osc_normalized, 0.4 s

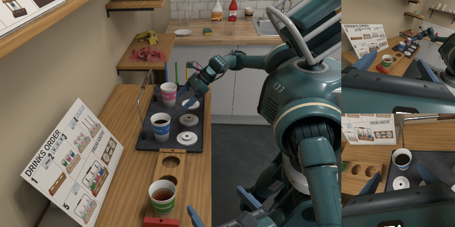R 461 -117 205, 66 29 -69, 39 -92 -1, 100. L 279 477 330, 55 -82 -16, -83 -56 0, 110. Base. Camera 274 867 827, 20 -80 -57, -98 -20 -5

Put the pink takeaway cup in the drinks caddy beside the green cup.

[0.110, -0.589, -0.001, -0.002, -0.007, -0.212, -0.81, 0.000, 0.000, 0.000, 0.000, 0.000, 0.000, -1.00, 0.000, 0.000, 0.000]
